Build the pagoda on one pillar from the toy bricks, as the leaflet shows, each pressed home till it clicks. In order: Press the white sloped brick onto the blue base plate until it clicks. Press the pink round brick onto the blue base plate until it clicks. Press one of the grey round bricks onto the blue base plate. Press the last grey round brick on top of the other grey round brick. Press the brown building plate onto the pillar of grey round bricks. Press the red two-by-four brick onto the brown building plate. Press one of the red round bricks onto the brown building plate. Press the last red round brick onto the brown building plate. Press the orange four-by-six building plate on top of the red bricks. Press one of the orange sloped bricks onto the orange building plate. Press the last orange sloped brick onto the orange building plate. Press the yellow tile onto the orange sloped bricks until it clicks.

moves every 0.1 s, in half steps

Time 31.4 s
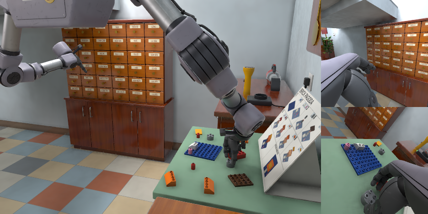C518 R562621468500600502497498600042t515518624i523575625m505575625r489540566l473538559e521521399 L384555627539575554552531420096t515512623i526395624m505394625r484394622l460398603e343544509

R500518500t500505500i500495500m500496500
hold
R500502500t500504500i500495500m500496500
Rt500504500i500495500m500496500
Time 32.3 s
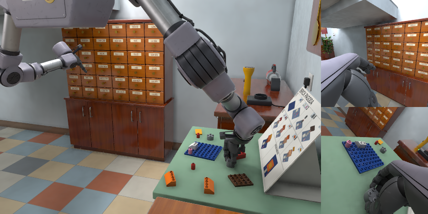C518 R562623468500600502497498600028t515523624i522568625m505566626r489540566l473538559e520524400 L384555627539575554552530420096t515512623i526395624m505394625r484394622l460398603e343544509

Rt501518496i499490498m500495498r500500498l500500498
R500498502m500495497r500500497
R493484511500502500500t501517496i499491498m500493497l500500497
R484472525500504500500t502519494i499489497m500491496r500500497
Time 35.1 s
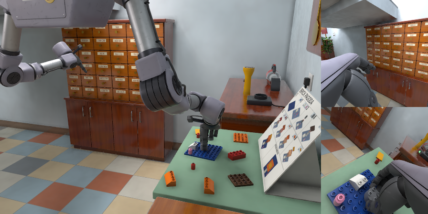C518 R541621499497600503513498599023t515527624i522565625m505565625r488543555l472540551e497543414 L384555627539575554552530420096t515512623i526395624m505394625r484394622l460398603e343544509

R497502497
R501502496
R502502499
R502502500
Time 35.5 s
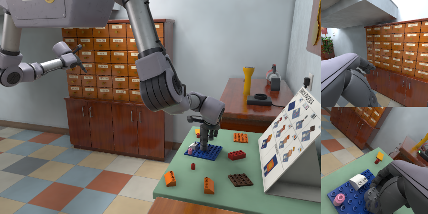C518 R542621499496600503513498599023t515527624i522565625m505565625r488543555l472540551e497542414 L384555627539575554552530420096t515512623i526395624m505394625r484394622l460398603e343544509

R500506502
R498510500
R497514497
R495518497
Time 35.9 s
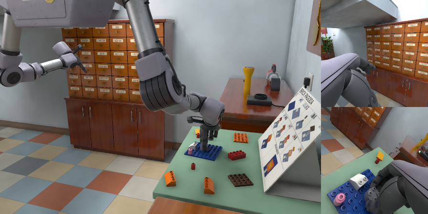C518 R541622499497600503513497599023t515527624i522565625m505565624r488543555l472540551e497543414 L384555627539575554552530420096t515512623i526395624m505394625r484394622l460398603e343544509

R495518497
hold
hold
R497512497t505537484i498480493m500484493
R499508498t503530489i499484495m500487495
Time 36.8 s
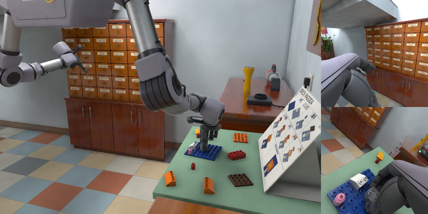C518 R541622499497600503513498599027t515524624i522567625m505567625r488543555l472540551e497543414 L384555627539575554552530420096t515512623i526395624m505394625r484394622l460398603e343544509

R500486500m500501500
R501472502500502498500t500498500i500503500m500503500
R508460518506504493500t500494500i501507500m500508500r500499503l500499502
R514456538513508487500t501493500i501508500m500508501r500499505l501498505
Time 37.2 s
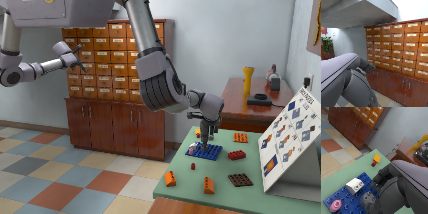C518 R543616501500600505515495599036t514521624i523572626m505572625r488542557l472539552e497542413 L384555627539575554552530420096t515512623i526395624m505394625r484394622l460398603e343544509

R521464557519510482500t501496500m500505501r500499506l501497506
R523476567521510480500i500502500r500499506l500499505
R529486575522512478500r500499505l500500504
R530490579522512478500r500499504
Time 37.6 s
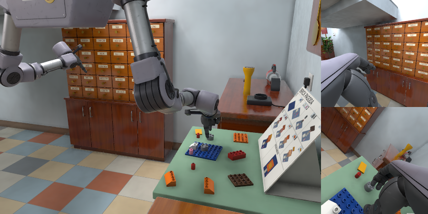C518 R549611515514597519521478595042t515518624i523575626m505575626r489541564l473538558e492546419 L384555627539575554552531420096t515512623i526395624m505394625r484394622l460398603e343544509

R525502566523512481500
R518512545521510480500
R507514520513506487500
R501508506505502495500
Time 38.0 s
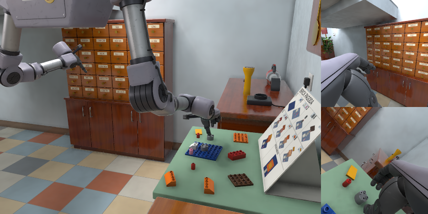C518 R552613524526592529523465591042t515518624i523575626m505575626r489540566l473538559e488549428 L383555627539575554552531420096t515512623i526395624m505394625r484394622l460398603e343544509

hold
hold
R504506509489500510500
R508512518479500520500
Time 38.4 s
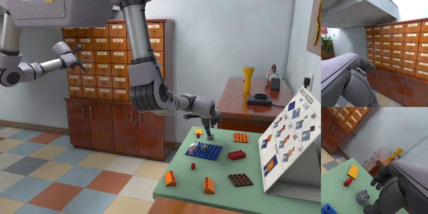C518 R552614525522594525524470592042t515518624i523575626m505575626r489540566l473538559e489549430 L383555627539575554552530420096t515512623i526395624m505394625r484394622l460398603e343544509

R514516528474500523500
R514522528474502525500
R512526526474502525500
R511526521474500523500
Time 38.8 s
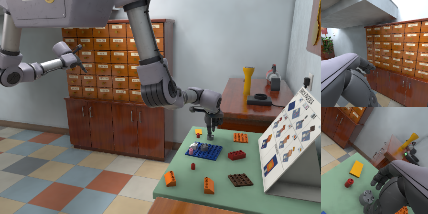C518 R554619530505600507528492596042t515518624i523575626m505575626r489540566l473538559e495549442 L384555627539575554552531420096t515512623i526395624m505394625r484394622l460398603e343544509

R507526514484500515500
R502526507t500502500i500498500m500498500
R498520500t500505500i499494500m500494500
R498510500
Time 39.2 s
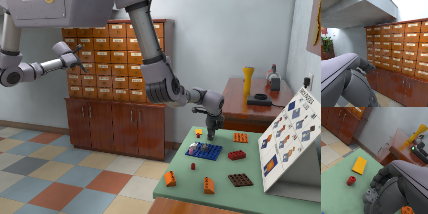C518 R555623531500600502529498596036t515521624i523572626m505571626r489540566l473538559e498548450 L384555627539575554552530420096t515512623i526395624m505394625r484394622l460398603e343544509

Rt500505500i499494500m500494500
Rt500504500i499494500m500494500
Rt500504500i499494500m500494500
Rt500499500i500498500m500494500
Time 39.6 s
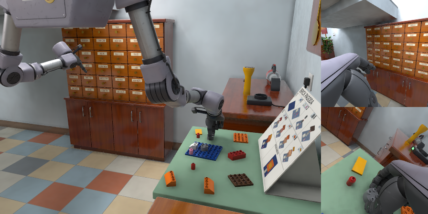C518 R555623531501600502529498596027t515523625i522566626m505565626r489540566l473538559e498549450 L384555627539575554552530420096t515512623i526395624m505394625r484394622l460398603e343544509

Rt500502499i500498499m500499499
Rt501514497i499493498m500495498r500500499l500500499
Rt502527492i499488496m500491495r500500497l500500497
Rt503533489i499484495m500486494
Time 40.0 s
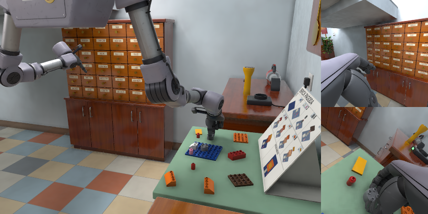C518 R555623531501600502529498596024t515526624i522565625m505564625r489540564l473538557e498549450 L384555627539575554552530420096t515512623i526395624m505394625r484394622l460398603e343544509

R500498498498498500500t503531489m500486493r500500497
R496484489498494500500i499483494m500485493r500500497l500500498
R491468477500488500500l500500498
R480464448500478502500t504530489m500485494r500500497l500500498
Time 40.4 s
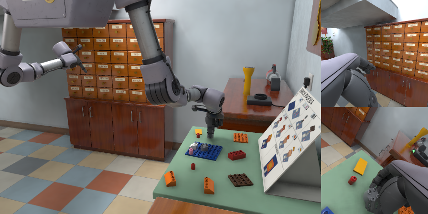C518 R553619528501600502523498597023t515526624i522565625m505564625r489540561l473538555e498549446 L384555627539575554552530420096t515512623i526395624m505394625r484394622l460398603e343544509

R471466423500472502500r500501497l500501498
R465472407500468502500
R463476407502468500500r500501498l500501498
R465478415502466500500
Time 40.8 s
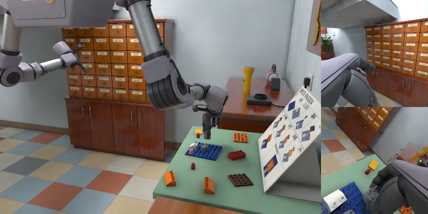C518 R546613510501600502501498600023t515526624i522565625m505564625r488541557l473539553e501545425 L384555627539575554552530420096t515512623i526395624m505394625r484394622l460398603e343544509

R471484431500468502500r500501498l500501498
R479490450500468502500
R486496464500470502500
R493504478500478502500
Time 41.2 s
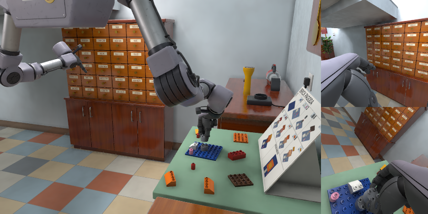C518 R542612500500600502479498598023t515526624i522565625m505564625r488542556l472540551e506539413 L384555627539575554552530420096t515512623i526395624m505394625r484394622l460398603e343544509

R498510491
R499510498500496502500
hold
hold
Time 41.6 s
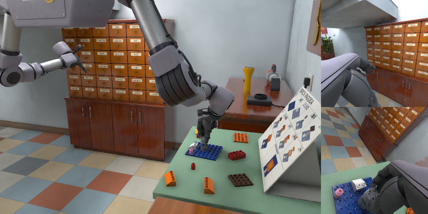C518 R542613499499600502476498597023t515526624i522565625m505564625r488542556l472540551e507538413 L384555627539575554552530420096t515512623i526395624m505394625r484394622l460398603e343544509

hold
R502510499
R503520497
R502518499502500500500
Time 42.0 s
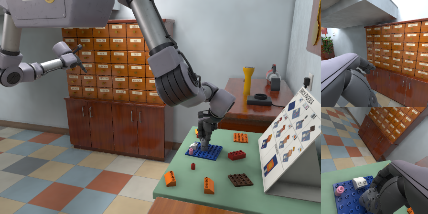C518 R542616499499600502476498597023t515526624i522565625m505564625r488542556l472540551e507539414 L384555627539575554552530420096t515512623i526395624m505394625r484394622l460398603e343544509

R501510502
R501504504
R500502502
R499502498
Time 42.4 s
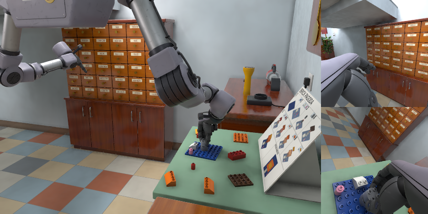C518 R542616499499600503476497597023t515526624i522565625m505564625r488542556l472540551e507539414 L384555627539575554552530420096t515512623i526395624m505394625r484394622l460398603e343544509

R499500496
R501502496
R502502499
R504502501
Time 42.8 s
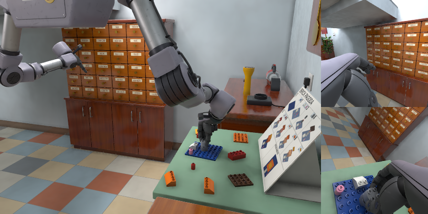C518 R542616499499600502476497597023t515526624i522565625m505564625r488542556l472540551e507539414 L384555627539575554552530420096t515512623i526395624m505394625r484394622l460398603e343544509

R501502502
R500506502t505531489r500501500
R496512499
R497516497
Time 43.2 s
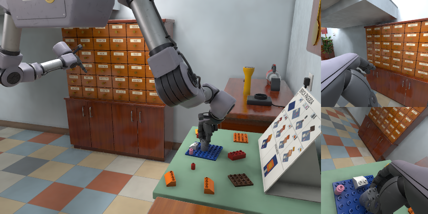C518 R542617499499600503476497597023t515526624i522565625m505564625r488543556l472540551e507539414 L384555627539575554552530420096t515512623i526395624m505394625r484394622l460398603e343544509

R495518495
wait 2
R497510497t505535486i498481494m500484493
R498506500t504529489i499484495m500487494
R500504500t501510498i500495499m500495499
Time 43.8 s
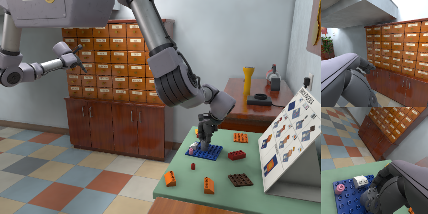C518 R542617499499600502476497597023t515526624i522565625m505564625r488543556l472540551e507539415 L384555627539575554552530420096t515512623i526395624m505394625r484394622l460398603e343544509

R500502502t500499500i500500499m500501500
Ri500501500
R500502500t500499500i500501500m500501500
R500500500i500501500m500501500
R500496500t500498500i500503500m500503500
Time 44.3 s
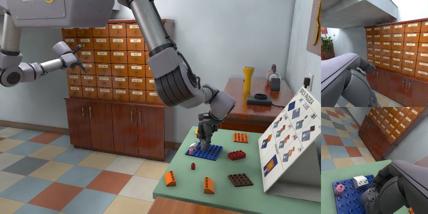C518 R542617499499600502476497597028t515523624i522567625m505565625r488543556l472540551e507539415 L384555627539575554552530420096t515512623i526395624m505394625r484394622l460398603e343544509

R500480500t500495500i501507500m500508500r500499503l500499502
R501464494500500498500t500493500i501508500m500510500r500498506l500499504
R513452470499504496500t500496500m500507500r500497507l500499504
R522454442499508496500t500501500i500501500m500501500r500498506l500499505
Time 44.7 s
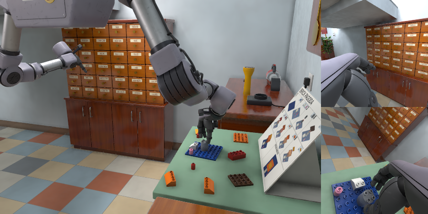C518 R543611497500600502477498597042t515517624i523575625m505575625r489541561l473539554e509536409 L384555627539575554552531420096t515512623i526395624m505394625r484394622l460398603e343544509

R533474415499510494500t500499500i500502500m500502500r500499504l500499504
R536498402499510494500t500496500i500505500m500505500r500500503l500499504
R537512396499510494500t500492500i501509500m500509500
R540514392499510494500t500490500i501510500m500511500
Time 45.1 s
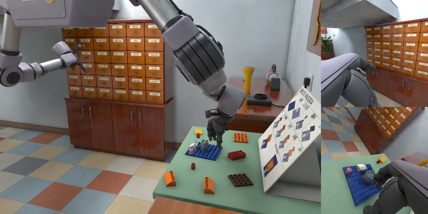C518 R550608478505600501484499599050t515514624i523580625m505580625r489540566l473538559e519518394 L384555627539575554552530420096t515512623i526395624m505394625r484394622l460398603e343544509

R542516391499510494500t500489500i501511500m500511500
R542516395499510494500t500491500i501508500m500508500
R533514413501508494500
R527512428501506496500
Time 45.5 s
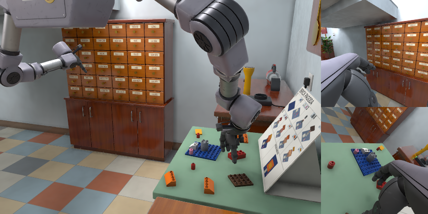C518 R558611457509600501491499600072t515503625i524591625m505590625r489540566l473537560e528502388 L384555627539575554552530420096t515512623i526395624m505394625r484394622l460398603e343544509

R524510436499506496500
R523510438499506496500
R521510437499508496500
R518506449501508496500
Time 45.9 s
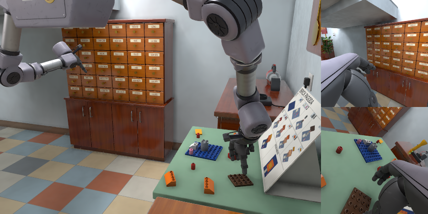C518 R563614444513599501496500600073t515502624i525591625m505591625r489540566l473537560e534495390 L384555627539575554552530420096t515512623i526395624m505394625r484394622l460398603e343544509

R511502470
hold
hold
hold
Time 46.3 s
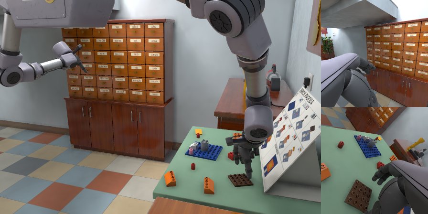C518 R565614440514599501497500600073t515502624i525591625m505591625r489540566l473537560e535494390 L384555627539575554552530420096t515512623i526395624m505394625r484394622l460398603e343544509

hold
Rt500498500i500503500m500492498
Rt500493500i501508500m500470486
Rt500488499i501511500m500458468
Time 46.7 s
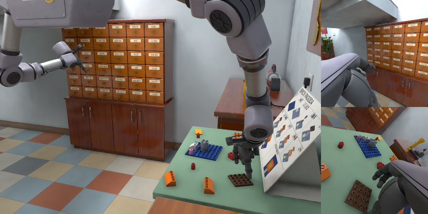C518 R565614440514599501497500600071t515498625i525597626m505570618r489540566l473537560e535494390 L384555627539575554552530420096t515512623i526395624m505394625r484394622l460398603e343544509

Rt500488498i501510499m500464456
hold
Rt500496499
Rm500498493
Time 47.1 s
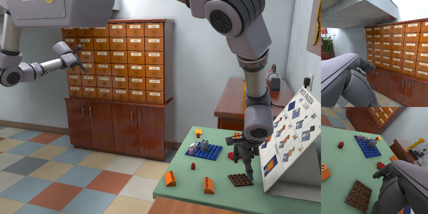C518 R565614440514599501497500600069t515488623i525601626m505544578r489540566l473537560e535494390 L384555627539575554552530420096t515512623i526395624m505394625r484394622l460398603e343544509

Rm500500495
hold
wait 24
Rt500503501i500502499
R501506502500500502500t500510502i500498500
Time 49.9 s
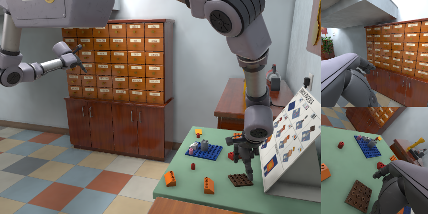C518 R565614440514599501497500600069t515488623i525601626m505544574r489540566l473537560e535494390 L384555627539575554552530420096t515512623i526395624m505394625r484394622l460398603e343544509

R501512502499500504500t500513502i499495500
R499514504499500504500t500513500i499494499
R497514503499500504500t501511495i500496498
R501514504501500504500t501509492
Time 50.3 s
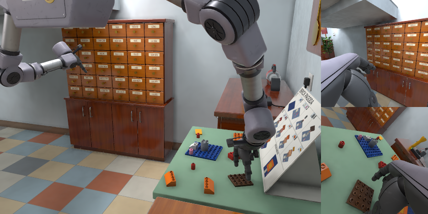C518 R565616441511599500497500600049t515504624i525591627m505544574r489540566l473537560e532498390 L384555627539575554552530420096t515512623i526395624m505394625r484394622l460398603e343544509

R501516504501500504500t500504495i500496497
R501514504501500504500t500502496i500495496
R499512504499500504500i500494493
R501512502499500504500t500502500i500498500
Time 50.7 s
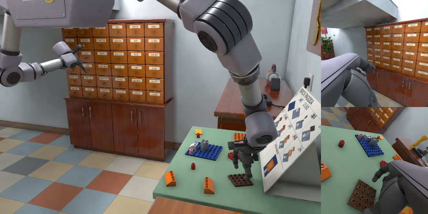C518 R565619442508600501497499600040t516509617i524585622m505544574r489540566l473537560e529504390 L384555627539575554552530420096t515512623i526395624m505394625r484394622l460398603e343544509

R500512502501500504500t500506499i500495501m500500498r500500499l500500499
R500512502501500504500t499500500i500499498m500500501r500500501l500501500
R500512502501500504500t499500500i500498498m500500501r500500501l500501500
R501512502499500504500t499497501i500502499m500500501r500500501l500500501
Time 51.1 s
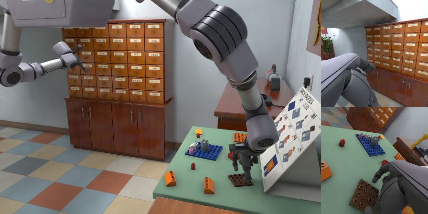C518 R564622442505600501497499600037t515511617i524582620m505544574r489540566l473538559e527508392 L384555627539575554552530420096t515512623i526395624m505394625r484394622l460398603e343544509

R501512502499500504500t500497502i500503501l500499500
R501510502499500504500t500496503i500503501
R501512502501500506500
R501516502
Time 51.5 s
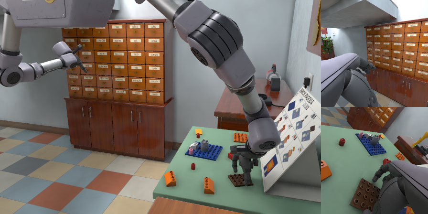C518 R565624443501600501497499600042t515507620i524586621m505544574r489540567l473537559e526511394 L384555627539575554552530420096t515512623i526395624m505394625r484394622l460398603e343544509

R500518500
R500512500t500499500
Rt500502498i500498498
Rt500505493i500495493
